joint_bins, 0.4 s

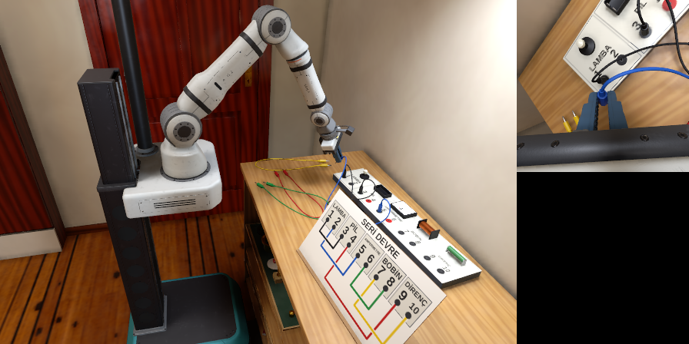R joints -9 41 111 44 1 4, 655 96 135, 46 8 -89, -54 -77 -35, 12. Torso joints 574. Base. Camera 85 -1037 817, 18 83 -53, 98 -20 2

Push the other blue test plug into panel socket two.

125 143 120 104 58 99 0 128 128 128 128
